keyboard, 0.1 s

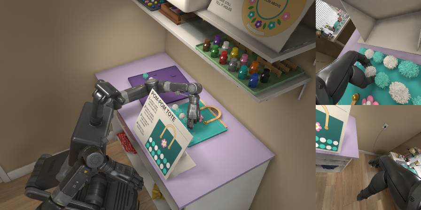R -156 1016 619, 0 100 0, 100 0 -6, 96, tips 15 -12 123, 21 106 124, 4 106 125, -13 107 122, -28 104 102. L 164 1213 1128, 1 100 -1, 11 1 99, 29, tips 15 -25 124, 24 -68 125, 7 -69 125, -10 -43 56, -22 -42 51. Base. Camera 2060, -2 68 73, 100 3 0

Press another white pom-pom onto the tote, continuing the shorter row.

L> a1 f3 x15
